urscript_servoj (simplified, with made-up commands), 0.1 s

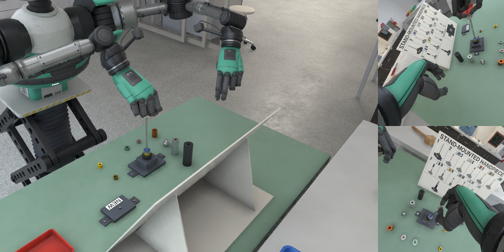R joints 102 33 -80 112 -116 82 -97, 502 14 179, -2 22 -98, 100 0 -2, 1, tips 17 35 107, 18 59 108, 6 43 74, -9 40 66, -21 39 60. L joints 119 63 -103 88 119 -63 -34, 565 263 175, 0 -1 -100, -58 81 -1, 27, tips 15 -26 124, 24 -68 126, 7 -67 125, -10 -40 66, -22 -39 60. Torso joints 220. Base. Camera 1066 -528 656, -51 66 -55, 76 64 6
right: servoj([1.7825, 0.5721, -1.3947, 1.9489, -2.0325, 1.4365, -1.6888])
right: rq_move(251)
right: set_thumb([0.017, 0.035, 0.107])
right: set_index([0.018, 0.059, 0.108])
right: set_middle([0.006, 0.043, 0.074])
right: set_ring([-0.009, 0.040, 0.066])
right: set_little([-0.021, 0.039, 0.060])
left: servoj([2.0686, 1.0921, -1.7928, 1.5302, 2.0712, -1.1008, -0.5882])
left: rq_move(184)
left: set_thumb([0.015, -0.026, 0.124])
left: set_index([0.024, -0.068, 0.126])
left: set_middle([0.007, -0.067, 0.125])
left: set_ring([-0.010, -0.040, 0.066])
left: set_little([-0.022, -0.039, 0.060])
set_torso([0.220])
set_base([0.000, 0.000, 0.0000])

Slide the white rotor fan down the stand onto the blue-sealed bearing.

right: servoj([1.7693, 0.5731, -1.4056, 1.9527, -2.0481, 1.4259, -1.6825])
right: rq_move(252)
right: set_index([0.018, 0.058, 0.108])
left: servoj([2.0682, 1.0907, -1.7931, 1.5287, 2.0713, -1.1012, -0.5884])
left: set_thumb([0.015, -0.026, 0.125])
left: set_little([-0.021, -0.039, 0.060])
set_base([0.000, 0.000, 0.0001])
